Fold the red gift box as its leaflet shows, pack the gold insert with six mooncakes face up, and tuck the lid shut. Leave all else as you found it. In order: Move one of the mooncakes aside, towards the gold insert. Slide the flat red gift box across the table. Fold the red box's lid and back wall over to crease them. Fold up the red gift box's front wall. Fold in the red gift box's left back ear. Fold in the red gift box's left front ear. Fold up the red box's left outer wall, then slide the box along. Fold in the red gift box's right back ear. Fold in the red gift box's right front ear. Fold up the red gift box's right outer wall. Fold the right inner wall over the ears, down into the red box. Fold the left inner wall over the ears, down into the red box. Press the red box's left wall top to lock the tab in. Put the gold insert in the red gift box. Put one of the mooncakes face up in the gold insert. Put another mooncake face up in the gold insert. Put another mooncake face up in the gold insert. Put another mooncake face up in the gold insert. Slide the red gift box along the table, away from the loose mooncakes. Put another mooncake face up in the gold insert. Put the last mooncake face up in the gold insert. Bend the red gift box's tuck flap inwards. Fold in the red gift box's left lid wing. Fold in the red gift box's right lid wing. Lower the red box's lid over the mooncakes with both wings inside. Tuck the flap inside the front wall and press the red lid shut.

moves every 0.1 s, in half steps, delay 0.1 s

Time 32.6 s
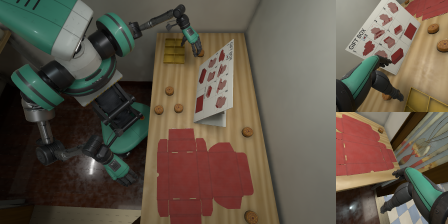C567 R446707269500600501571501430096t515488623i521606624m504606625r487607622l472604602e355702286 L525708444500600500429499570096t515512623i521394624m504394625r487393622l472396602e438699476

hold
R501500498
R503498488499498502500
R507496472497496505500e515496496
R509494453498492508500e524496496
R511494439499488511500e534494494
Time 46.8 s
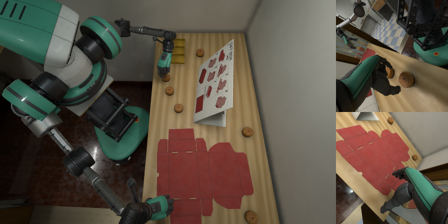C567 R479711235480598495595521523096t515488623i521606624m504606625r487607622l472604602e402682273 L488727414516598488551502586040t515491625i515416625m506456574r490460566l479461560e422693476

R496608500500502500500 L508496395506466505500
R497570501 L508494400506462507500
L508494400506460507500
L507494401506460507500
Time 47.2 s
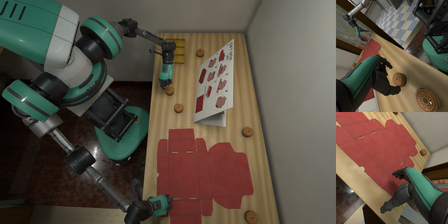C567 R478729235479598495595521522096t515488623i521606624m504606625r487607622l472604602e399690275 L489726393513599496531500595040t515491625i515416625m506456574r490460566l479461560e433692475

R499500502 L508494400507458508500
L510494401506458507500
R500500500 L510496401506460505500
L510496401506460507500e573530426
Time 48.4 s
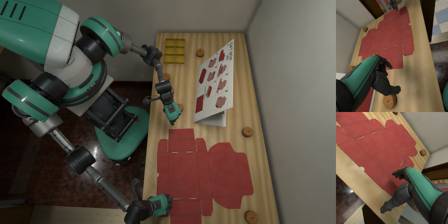C567 R478729235480598495595521522096t515488623i521606624m504606625r487607622l472604602e399690275 L494724335492598516452482586040t515491625i515416625m506456574r490460566l479461560e469703428

L507530419503480504500
L504526449
hold
hold
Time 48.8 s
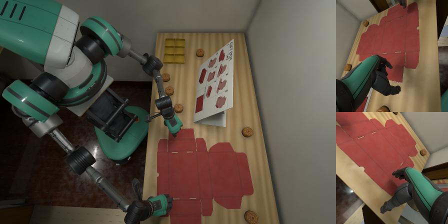C567 R478729235480598495595521522096t515488623i521606624m504606625r487607622l472604602e399690275 L495728322487598517442479579040t515491625i515416625m506456574r490460566l479461560e470704411

hold
L499500502500500500500
Lt504498500i500496500m500500501
Lt530481499i501481497m499501515r500501505l500500501
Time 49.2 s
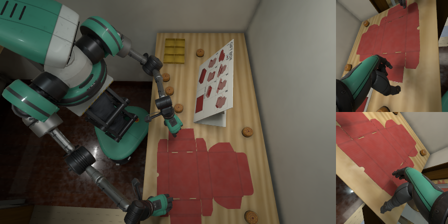C567 R478729235480598495595521522096t515488623i521606624m504606625r487607622l472604602e399690275 L495728322488598517442479579040t515491625i515416625m506456574r490460566l479461560e470704411

Lt551457486i505461488m498471546r498491535l500500514
Lt549437468i508452477m498418543r494449554l492478540
Lt518429455i509464477m499399513r493405531l483436537
Lt490445462i507482485m500426485r494412500l478420509
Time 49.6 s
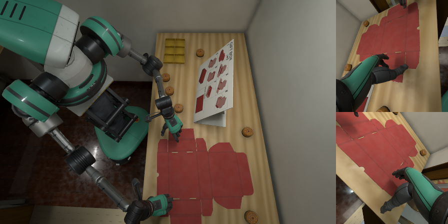C567 R478729235480598495595521522096t515488623i521606624m504606625r487607622l472604602e399690275 L495728322488598517442479579039t573440604i521369609m504403627r486432617l476452591e470704411

Lt484469479i504493493m501469482r499451482l486442487
Lt487488493i502496496m500490491r500485489l497479487
Lt494496499m500493494r500492492l502493493
Rt505503501i500503499 Lt496498500m500495495r500494493l502496495
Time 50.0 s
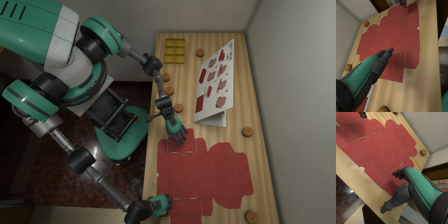C567 R478729235480598495595521522096t515488623i521606624m504606625r487607622l472604602e399690275 L495728322488598517442479579028t558397574i527357598m504351606r483361604l459382590e470704411

Rt534524502i501513494m500508499r500503499 Lt500500501
Rt557554489i503522488m500522495r499512496l498504497 Lt500500499m500498498
Rt552580469i505531477m500535486r497525488l494507495 Lt501500500m500497497r500499499
Rt514587454i504525480m500531484r496527484l491513489 Lt498499500
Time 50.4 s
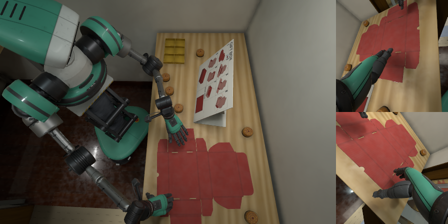C567 R478729235480598495595521522084t563523620i523622616m504622623r487615619l471605602e399690275 L495729322488598517442479579030t558397574i527357597m504348604r483356598l460378585e470705411

Rt484565462m501519487r497519487l491515486 Lt498499500m500498497
Ri501506494m501510491r498510492l494511489 Lm500499499
Rt489511493i501503496m500507493r499508492 Lt501500500m500501501
Rt493504498i501503496m500505495l498504495 Lt499500500
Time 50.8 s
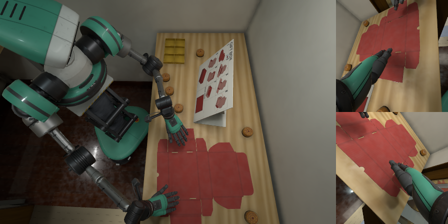C567 R478729235480598495595521522030t560601576i526642599m505649606r483640603l462618591e399690275 L495729322488598517442479579030t556396574i527357597m504345600r483355597l460378585e470704411

R505520503i501502497r499504495l498505494 L506518492t499500500m500501500
R514556509i500503496 L516554475t499500500m500500499
R517580510i500503496 L516578470t499499500m500500499
R511578505 L509578480t498499500
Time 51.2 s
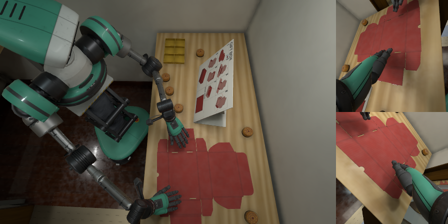C567 R480736236479598495595521522029t555604575i527642599m504653602r482645597l460621588e400690276 L497735319487598517443479579030t556396574i527357597m504347601r483355597l460378585e469705410

R498562499 L501562498t499500500m500500501
R481550498i500502498 L489550515
R478534496 L486536520t501500500
R484528497i500502497 Lm500503504
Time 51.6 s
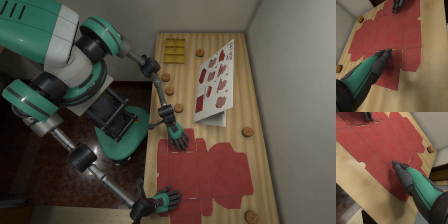C567 R479747236481598495596519522032t555604575i526644597m504658596r482645597l460621588e399692278 L497746319489598515442481579032t555396574i527356597m504341595r482355597l460378585e466708410

Ri501500499m501494508 L497518505m501507508
R494516499i501500500m500492510r501498502 Lm501508510r500502503
Ri500498503m500491511r500498503 Lt501500500i500502502r500503504
R490514502500500509500i500497504m500490512r500497503 L493514506i499502503
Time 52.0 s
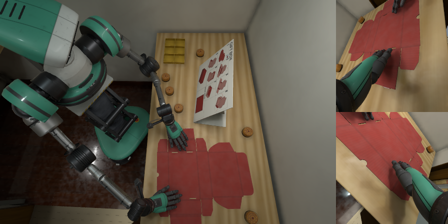C567 R479748236484599495596517522034t555604575i527646594m504660593r482646595l460621588e397695278 L496747319490599514442483580033t556396574i527355595m504340593r482353595l460378585e465709413

R463514503i500496504m500489514 L471514506i499503503m501509511
R434514504500502509500m500488514r500498502 L443514508508502506500t501500500m501510513
R412514504m501487515r501498503 L422512510t499500500i500501501m501511514
R409514505r500497503l501500500 L416514509508504506500t499500500i501503503m502512514
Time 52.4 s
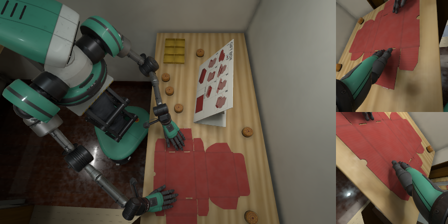C567 R472748237485599495596516521033t555604575i527644596m504659595r482645597l460621587e392700279 L490747320491599513442484580033t557396574i526356596m503341594r482353596l460378585e464710414

R409516505501502512500i500498502m501486516l501500500 L419514508t497499500m502513515r501503504
R412516504501504512500i500498502m500486516r500498502 L421514509509504509500t500500501i501503503m502514516r501503503
R412516504i500498502m501487515r500498503l499500500 L419514508509504509500t499500500i501503503m503516517r501502502
R410516504i500497503m500484517l499503496 L419514508t502501500m503515516
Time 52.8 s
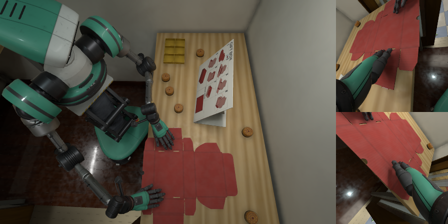C567 R456748238486599495597515520032t555604575i527643597m505658596r482644598l461620589e376709280 L475747321491599513443485581031t556396574i527357597m503342596r482355597l460378585e459713417

R409516505502502514500m500483517r500499502 L417516507510504507500t498499500i500501502m503516517r501503503
R409516505502504514500m500482518 L419516508512504508500t500499500i500500501m503516517e485510495
R411518506i499497503r500499501 L419516508511506510500m504517517
R418516505r501500500e447512514 L426512507m504518518r501501501
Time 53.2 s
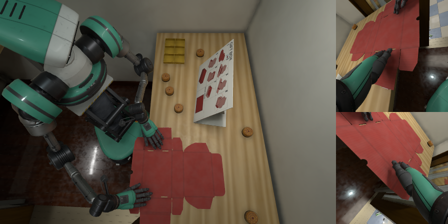C567 R439747239486599496597515518031t555604575i527642598m504657598r482644599l461621588e362714283 L460746321492599512444485582030t556396574i527358599m503343598r482356598l460378585e455716418

R454500504m500481518r500500499 L455498496t499500500m504519518
R493478506i500498502m501481519r501500500 L487476485t499500500m504519518
R510450502500502513500i500501500m501481518r500500499 L505450485i500499498m504519517r500499500
R500436504i500502498m500486512r500501499 L512436494508504506500m503514511r499498499
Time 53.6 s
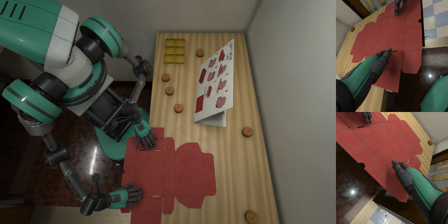C567 R433744240484599496597517518025t555604575i526640600m505647609r483644599l461621588e356715284 L454743320490599514445483582025t555396574i527358599m506354610r483357599l460378585e454717415

R469452523501500503500i500503497m500496503 L541454513498510504500i500498498m500502502
R438484546502500496500m500508493 L576486527488520501500i500499499m498489491r500500499
R421510560502500492500m500512490 L602514537485524499500m497487489
R420516562502500492500m500510491e419524572 L608518538483524499500m498488489r500500499
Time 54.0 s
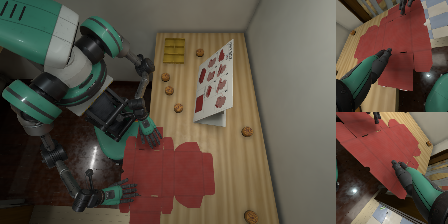C567 R425737246484599497597517517024t555604575i526643597m505643612r482645598l461621588e352715285 L464736322490599512454485587025t555396574i527357597m506356611r483357600l460378585e458714416

R420518562503500493500m500508492e424518581 L609520536481524498500m499493493r500501500
R423516554503500493500l499502497e431512580 L607520535481524498500r500501500
R450510536e453504553 L607518535481524498500r499496495
R477504516501500498500 L607518535481524498500
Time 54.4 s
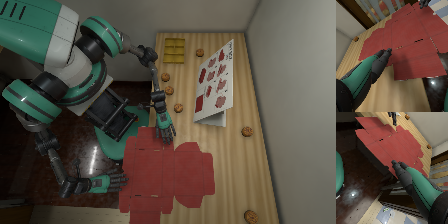C567 R411740257490599498598510517029t555604575i526643597m505653603r482645598l461621588e336719300 L485740329493600502469496595029t555396574i527357597m505347602r483361604l460378585e463709431

L608520534480526499500
L607526531480526499500
L602540522479524497500r500497496
L589552513479522497500
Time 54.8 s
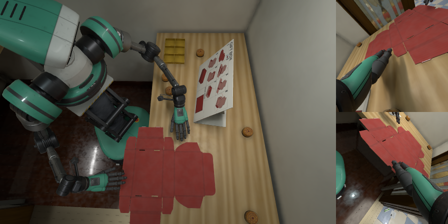C567 R409740258490599498598510517030t555604575i526643597m505653602r482645598l461620588e334719303 L507745335492599489487509599029t555396574i527357597m505347602r482358601l460378585e466704436

L554540503486514498500r500501500
Lr500497496
R500500500 L501502498
hold
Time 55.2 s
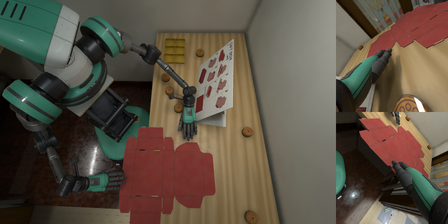C567 R409740258490599498598510517030t555604575i526643597m505653602r482645598l461620588e334719303 L516751336492598482495518598029t555396574i527357597m505347602r483359603l460378585e468704432

hold
hold
R495530502 L480512506
R489560504 L464522511502498501500
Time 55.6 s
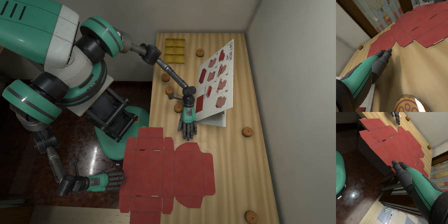C567 R409740258490599498598510517030t555604575i526643597m505653602r482645598l461621588e334719303 L516751336492598482495518598029t555396574i527357597m505347602r483358601l460378585e467704432

R485578504502498501500 L466520511r500501500
R486572502 L485508504500498500500r499497496
R490550502m500499501 L497504501
L500504496r500497495
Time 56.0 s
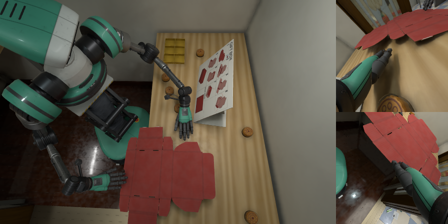C567 R407755258490599499598510518030t555604575i526643597m505654602r482645598l460621588e331719307 L511754337493598482493518598029t555396574i527357597m505347602r482357600l460378585e465706436

L499502469
R502492501 L498502439r500498495
R513462506502498487500 L498500420
R531434515504498478500e514508509 L499500422
